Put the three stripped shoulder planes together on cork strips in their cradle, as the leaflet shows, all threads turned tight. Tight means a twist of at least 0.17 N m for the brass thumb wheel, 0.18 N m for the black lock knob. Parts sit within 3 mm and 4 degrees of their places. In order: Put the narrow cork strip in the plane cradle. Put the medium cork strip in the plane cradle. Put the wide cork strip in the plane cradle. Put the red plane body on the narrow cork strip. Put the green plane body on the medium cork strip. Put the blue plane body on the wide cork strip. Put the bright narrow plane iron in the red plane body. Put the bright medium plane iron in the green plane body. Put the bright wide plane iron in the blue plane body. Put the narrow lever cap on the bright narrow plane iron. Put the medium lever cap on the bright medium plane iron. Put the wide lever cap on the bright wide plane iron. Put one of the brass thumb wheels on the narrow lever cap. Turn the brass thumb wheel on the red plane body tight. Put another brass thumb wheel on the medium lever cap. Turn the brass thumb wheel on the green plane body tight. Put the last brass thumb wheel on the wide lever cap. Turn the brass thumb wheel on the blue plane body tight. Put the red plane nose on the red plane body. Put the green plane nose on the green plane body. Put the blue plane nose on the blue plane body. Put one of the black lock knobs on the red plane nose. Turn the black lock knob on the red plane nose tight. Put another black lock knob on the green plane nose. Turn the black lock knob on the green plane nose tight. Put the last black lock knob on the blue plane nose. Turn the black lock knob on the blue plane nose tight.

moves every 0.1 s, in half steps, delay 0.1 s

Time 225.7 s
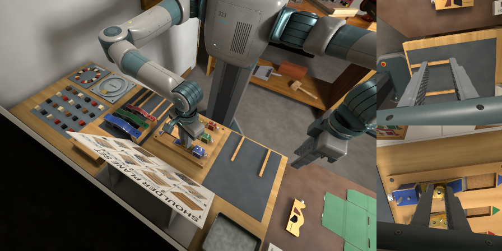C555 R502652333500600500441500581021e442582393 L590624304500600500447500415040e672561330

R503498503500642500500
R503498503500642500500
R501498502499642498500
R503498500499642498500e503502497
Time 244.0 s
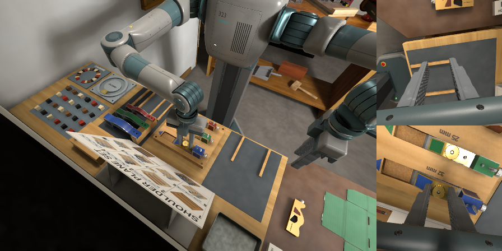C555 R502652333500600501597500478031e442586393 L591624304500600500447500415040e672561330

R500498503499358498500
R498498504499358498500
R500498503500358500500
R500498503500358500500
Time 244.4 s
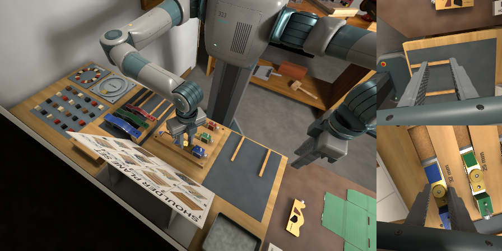C555 R502652333500600500581500558031e442584393 L591624304500600500447500415040e672561330

R500498503500358500500
R500498503499358498500
R500496503499358498500
R500496503500358500500
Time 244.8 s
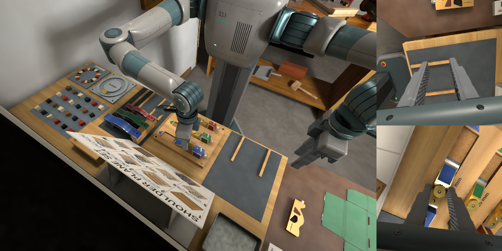C555 R502652333500600500510500599031e442583393 L591624304500600500447500415040e672561330

R500498503498358501500
R500498503500358500500
R500500503500358500500
R500498503500360500500
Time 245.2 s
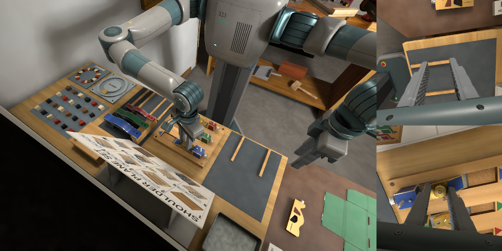C555 R502652333500600500432500574031e442582393 L591624304500600500447500415040e672561330

R500498503500358500500
R500498503500358500500
R498498504500366500500
R497498503500406500500
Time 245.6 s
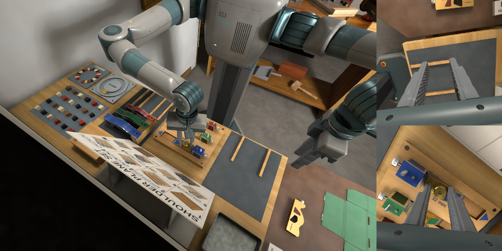C555 R503652333500600500400500498031e442581392 L591624304500600500447500415040e672561330

R497498503500450500500
hold
R500498503
hold
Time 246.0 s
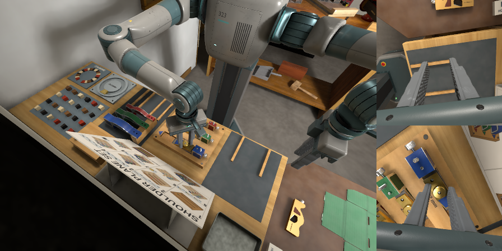C555 R502652333500600500406500467031e442581392 L591624304500600500447500415040e672561330

R500498503500502500469
hold
R500498503
hold
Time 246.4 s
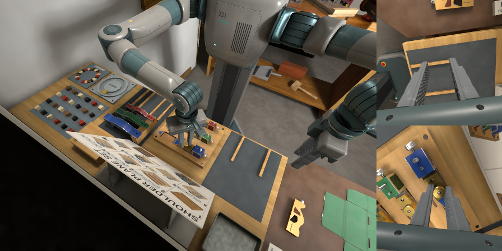C555 R502652333500600501405500468021e442581392 L591624304500600500447500415040e672561330

R500498503497506500500
R500498503497546500500
R500498503500592500500e503496497
R500498503500628500500
R501498502500640500500
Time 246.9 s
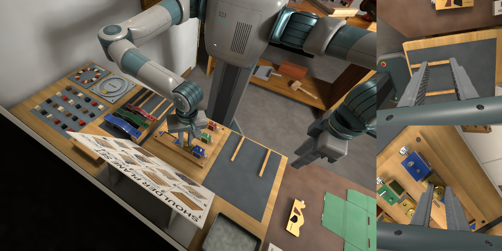C555 R502652333500600500401500490021e441581393 L591624304500600500447500415040e672561330

R501498502500642500500
R501498502500642500500
R501498502500644500500
R501498502500644500500
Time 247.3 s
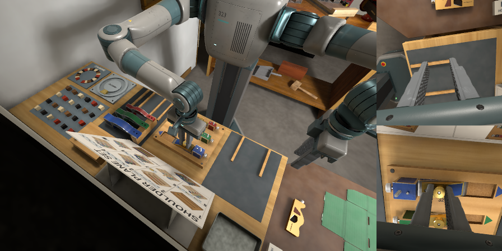C555 R502652333500600500426500567021e442581393 L590624304500600500447500415040e672561330

R503498503500644500500
R503498503500644500500
R503498503499644498500
R503498500499642498500
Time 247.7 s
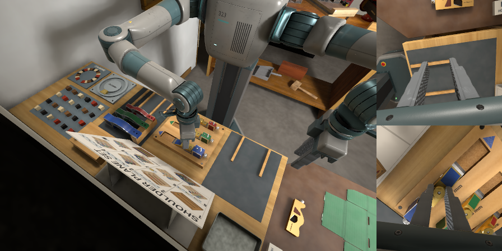C555 R502652333500600500502500600021e442582393 L590624304500600500447500415040e672561330

R503498500499642498500
R503498500500644500500
R503498500500644500500
R503498500500644500500
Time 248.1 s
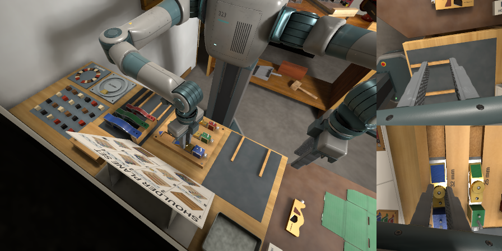C555 R502652333500600500577500564021e442583393 L590624304500600500447500415040e672561330

R503498500497644500500
R503498500497644500500
R500498500498644501500
R502498499500644500500
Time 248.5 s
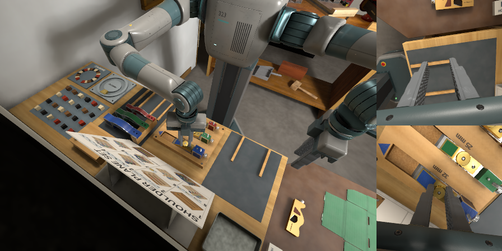C555 R502652333500600500599500484022e442585393 L591624304500600500447500415040e672561330

R500498500500644500500
R500498500500636500500
R501498502497598500500
hold
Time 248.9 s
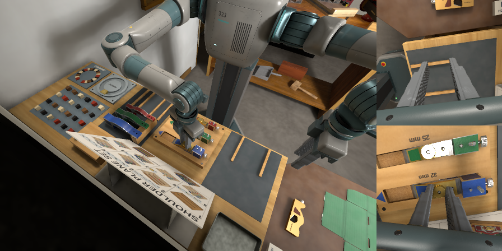C555 R502652333500600501555500416024e442587393 L591624304500600500447500415040e672561330

R501498502500518500500
hold
hold
R501498502499500498510
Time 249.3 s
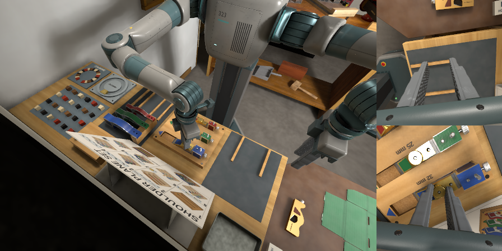C555 R502652333500600500534500406022e442588393 L591624304500600500447500415040e672561330

hold
hold
hold
R498496504500498500500
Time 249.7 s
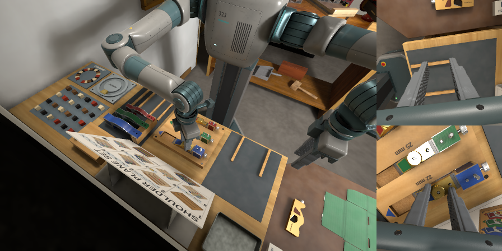C555 R502652333500600500534500406032e442588393 L591624304500600500447500415040e672561330

R494488508500492500500
R486478514500482500500
R466470528500460500500
R448466544500438500500
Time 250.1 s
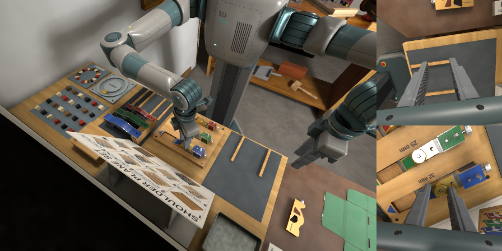C555 R501650334500600500540500408032e441587394 L591624304500600500447500415040e672561330

R425468560500412500500
R411472575500392500500
R404476581500380500500
R401480584500378500500
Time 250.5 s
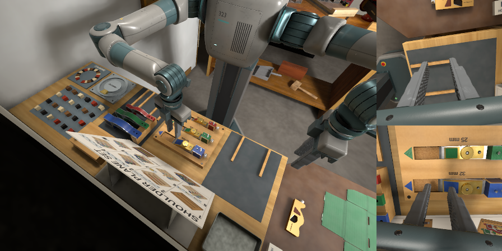C555 R488645344500600500581500441032e430583403 L590624304500600500447500415040e672561330

R401480584500376500500
R401482584500376500500
R401482584501376502500
R402484582501378502500
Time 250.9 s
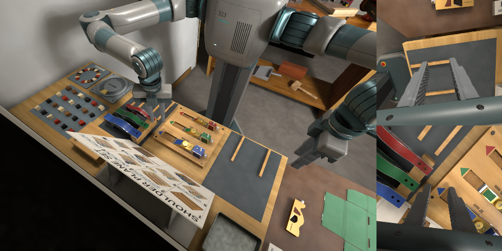C555 R471642357500600499599500510032e416581420 L591624304500600500447500415040e672561330

R410488576501388502500
R420494567503400500500
R436502554503420500500e473496570
R451506541502440499500e481500555
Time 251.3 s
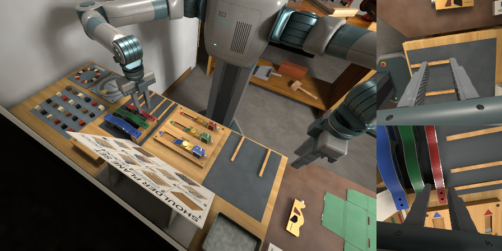C555 R456640369500600499573500569032e407580437 L590624304500600500447500415040e672561330

R468510527500460500500e488500536
R483512517500476500500
hold
hold
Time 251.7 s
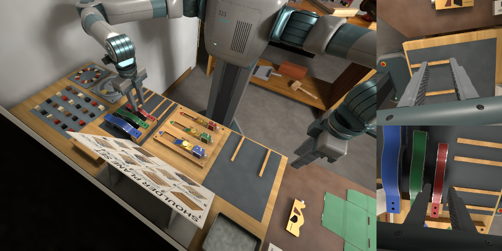C555 R450642374500600500554500584032e404580445 L590624304500600500447500415040e672561330

R500500503
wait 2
R495498504
R490500506
R486502509
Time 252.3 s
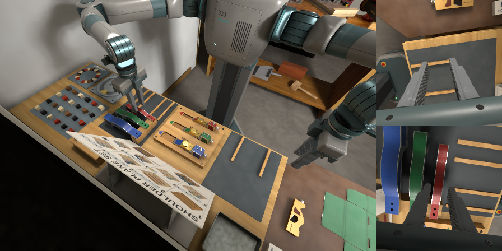C555 R450643374500600500554500584032e404580446 L590624304500600500447500415040e672561330

R485504510500498500500
R486512509
R490522506
R494536505
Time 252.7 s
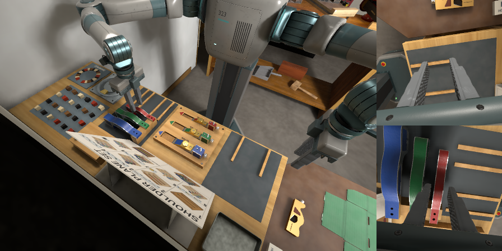C555 R447644375500600500553500585032e404580448 L590624304500600500447500415040e672561330

R497544503
R500542503
R500534503
R500526503
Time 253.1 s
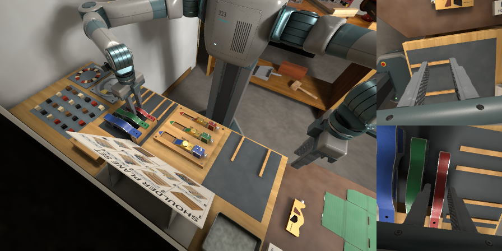C555 R447651375500600500553500585032e404584449 L590624304500600500447500415040e672561330

R500518503
hold
hold
hold
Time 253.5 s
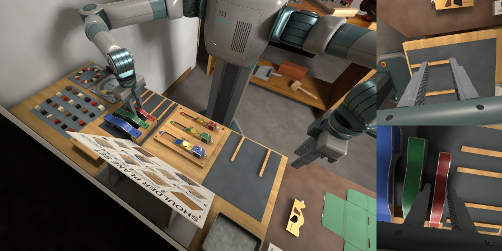C555 R447655375500600500553500585032e404586449 L590624304500600500447500415040e672561330

hold
R501498502500500500468
hold
hold
hold
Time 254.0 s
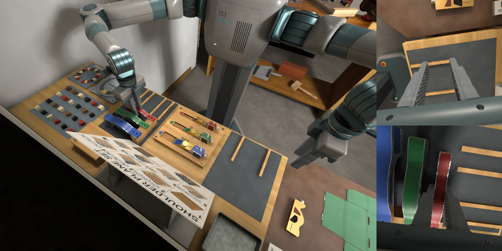C555 R447655375500600500553500585019e404586449 L590624304500600500447500415040e672561330

R500492503
R500480503
R508462501
R523444499
R550436494
R579442491
